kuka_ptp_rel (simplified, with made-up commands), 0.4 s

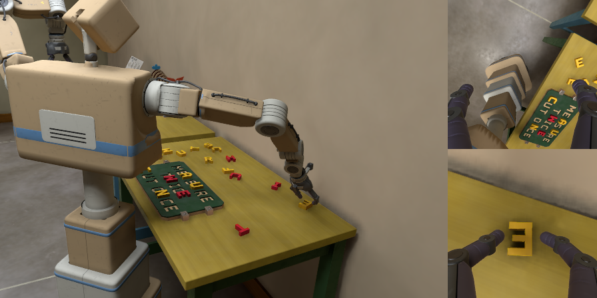R joints 75 82 -123 74 -12 -5 -154, 369 -698 19, 50 -26 -83, -47 -88 0, 46, tips 0 -32 146, 0 31 147. L joints 165 36 -146 102 -84 51 -69, 322 382 403, 0 0 -100, 95 -31 0, 126, tips 0 75 146, 0 -74 147. Torso joints 590. Base. Camera -952 -719 701, 90 26 -36, 29 -95 5

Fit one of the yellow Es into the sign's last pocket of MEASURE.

R: PTP_REL {A1 -1.78, A2 -1.24, A3 -0.46, A4 -1.24, A5 1.90, A6 0.26, A7 1.03}
R: GRIP(35.8)
R: SET_thumb({thumb_x 0.0, thumb_y 6.1, thumb_z -1.0})
R: SET_index({index_x 0.0, index_y -9.6, index_z -2.0})
